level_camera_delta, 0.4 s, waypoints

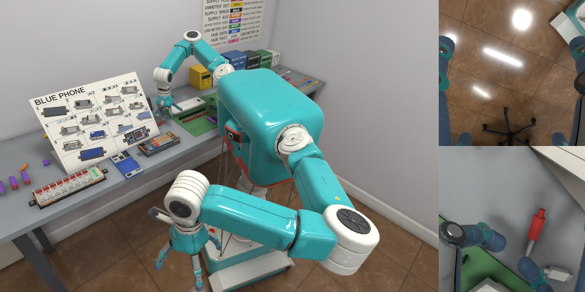R -228 686 1090, -1 100 -1, -69 0 72, 20, tips 0 -16 111, 95 0 110, 0 17 111, -95 0 110. L -37 574 312, 0 100 0, -36 0 93, 126, tips 0 73 123, 73 0 123, 0 -73 123, -73 0 123. Base. Camera 729, 3 62 79, 100 -6 0

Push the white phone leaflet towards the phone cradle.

R507499508500498500496t500501499i499500500m500497499r501500500 L500500500 B500500500
